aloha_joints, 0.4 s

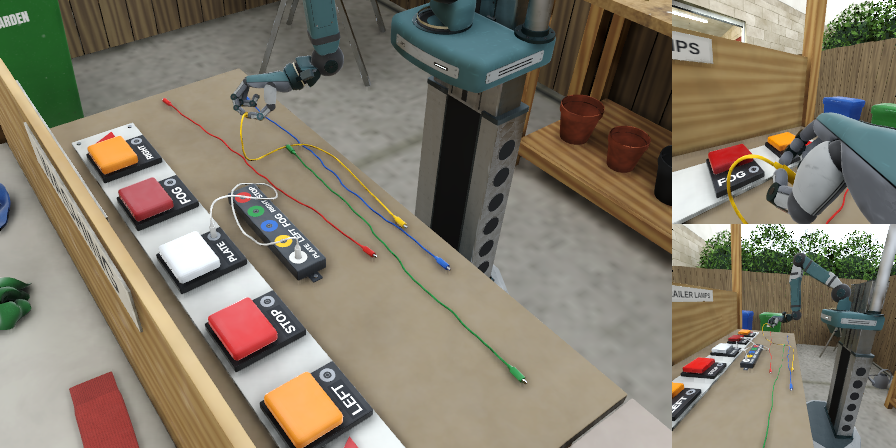R joints 22 50 138 -74 45, 523 -148 171, 69 19 -70, 51 -81 28, 1, tips 18 34 106, 19 55 109, 7 45 63. Torso joints 779. Base. Camera 1110 1033 1005, -43 -60 -67, -81 59 0
[0.380, 0.870, 2.401, -1.297, 0.788, 0.01, 0.018, 0.034, 0.106, 0.019, 0.055, 0.109, 0.007, 0.045, 0.063, 0.779, 0.000, 0.000, 0.000]

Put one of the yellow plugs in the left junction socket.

[0.147, 0.981, 2.288, -1.395, 1.023, 0.00, 0.019, 0.050, 0.095, 0.024, 0.033, 0.090, 0.007, 0.045, 0.062, 0.779, 0.000, 0.000, 0.000]
